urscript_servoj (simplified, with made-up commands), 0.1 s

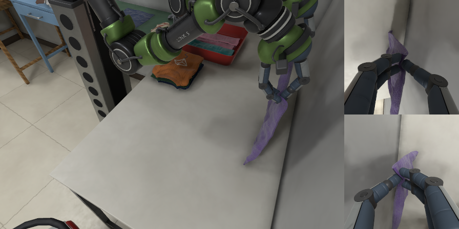R joints 6 25 109 11 -76 167, 683 -261 341, 31 -1 -95, -94 -15 -31, 0, tips 0 -10 145, 12 4 147, -12 5 147. L joints -29 34 93 -25 -73 -156, 691 -43 342, 31 0 -95, 95 0 31, 0, tips 0 9 146, 12 -7 148, -12 -8 147. Torso joints 709. Base. Camera 607 -671 659, -28 59 -76, 90 43 0
right: servoj([0.1053, 0.4277, 1.9026, 0.1889, -1.3313, 2.9163])
right: rq_move(255)
right: set_thumb([0.000, -0.010, 0.145])
right: set_index([0.012, 0.004, 0.147])
right: set_middle([-0.012, 0.005, 0.147])
left: servoj([-0.5090, 0.5872, 1.6225, -0.4426, -1.2804, -2.7224])
left: rq_move(255)
left: set_thumb([0.000, 0.009, 0.146])
left: set_index([0.012, -0.007, 0.148])
left: set_middle([-0.012, -0.008, 0.147])
set_torso([0.709])
set_base([0.000, 0.000, 0.0000])

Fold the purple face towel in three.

right: servoj([0.1111, 0.2956, 2.0376, 0.1955, -1.2906, 2.9025])
right: set_thumb([0.000, 0.003, 0.140])
right: set_index([0.012, -0.005, 0.142])
right: set_middle([-0.012, -0.005, 0.142])
left: servoj([-0.5477, 0.4686, 1.7586, -0.4897, -1.2700, -2.6954])
left: set_thumb([0.000, -0.004, 0.140])
left: set_index([0.012, 0.004, 0.142])
left: set_middle([-0.012, 0.002, 0.143])
set_base([0.000, 0.000, -0.0004])
